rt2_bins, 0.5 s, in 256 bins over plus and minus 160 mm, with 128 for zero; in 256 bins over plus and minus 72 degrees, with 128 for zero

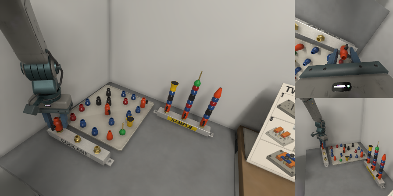R 437 204 885, 0 0 -100, -36 93 0, 38. Base. Camera 133 -151 1335, 79 14 -60, 27 -95 14

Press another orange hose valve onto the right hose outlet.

0 143 120 171 128 128 131 167 128 128 128
